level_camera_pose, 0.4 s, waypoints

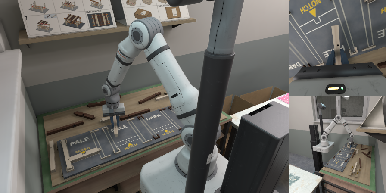R -169 687 857, 1 100 0, -99 1 -17, 17. Base. Camera 751, -1 51 86, 100 1 0
R458672464501600500401501483017 B500500500

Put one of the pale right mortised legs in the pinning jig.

R447672442500600500408500462000 B499500501
